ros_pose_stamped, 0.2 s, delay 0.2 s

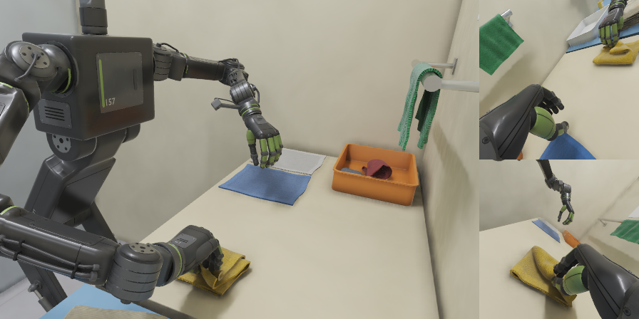R 455 -207 861, 3 51 -86, 4 86 51, 0, tips 15 36 125, 22 51 126, 5 51 127, -13 47 122, -28 49 109. L 437 168 954, 15 -10 -98, -81 56 -18, 24, tips 15 -27 125, 21 -67 125, 4 -66 126, -12 -67 122, -28 -69 109. Base. Camera 739 -710 1293, -36 87 -34, 91 40 5
right_pose: {position: {x: 0.4552, y: -0.2067, z: 0.8613}, orientation: {x: 0.021, y: 0.964, z: 0.265, w: 0.010}}
right_gripper: {position: 0.0000}
right_thumb: {thumb_x: 0.0150, thumb_y: 0.0360, thumb_z: 0.1245}
right_index: {index_x: 0.0221, index_y: 0.0508, index_z: 0.1258}
right_middle: {middle_x: 0.0047, middle_y: 0.0508, middle_z: 0.1273}
right_ring: {ring_x: -0.0129, ring_y: 0.0474, ring_z: 0.1219}
right_little: {little_x: -0.0277, little_y: 0.0488, little_z: 0.1094}
left_pose: {position: {x: 0.4374, y: 0.1677, z: 0.9542}, orientation: {x: -0.462, y: 0.882, z: -0.080, w: 0.043}}
left_gripper: {position: 0.0244}
left_thumb: {thumb_x: 0.0150, thumb_y: -0.0270, thumb_z: 0.1247}
left_index: {index_x: 0.0212, index_y: -0.0667, index_z: 0.1254}
left_middle: {middle_x: 0.0042, middle_y: -0.0663, middle_z: 0.1256}
left_ring: {ring_x: -0.0121, ring_y: -0.0673, ring_z: 0.1215}
left_little: {little_x: -0.0278, little_y: -0.0692, little_z: 0.1092}
base: {forward: 0.0000, left: 0.0000, turn_left: 0.000}

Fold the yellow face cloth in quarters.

right_pose: {position: {x: 0.4559, y: -0.2125, z: 0.8510}, orientation: {x: 0.021, y: 0.964, z: 0.266, w: 0.010}}
right_thumb: {thumb_x: 0.0166, thumb_y: 0.0546, thumb_z: 0.1178}
right_index: {index_x: 0.0195, index_y: 0.0407, index_z: 0.1210}
right_middle: {middle_x: 0.0049, middle_y: 0.0421, middle_z: 0.1229}
right_ring: {ring_x: -0.0128, ring_y: 0.0478, ring_z: 0.1217}
right_little: {little_x: -0.0279, little_y: 0.0488, little_z: 0.1087}
left_pose: {position: {x: 0.4374, y: 0.1679, z: 0.9542}, orientation: {x: -0.462, y: 0.882, z: -0.080, w: 0.043}}
left_gripper: {position: 0.0246}
left_thumb: {thumb_x: 0.0148, thumb_y: -0.0263, thumb_z: 0.1244}
left_index: {index_x: 0.0212, index_y: -0.0668, index_z: 0.1255}
left_middle: {middle_x: 0.0043, middle_y: -0.0662, middle_z: 0.1256}
left_little: {little_x: -0.0277, little_y: -0.0692, little_z: 0.1091}
base: {forward: -0.0001, left: -0.0001, turn_left: 0.000}
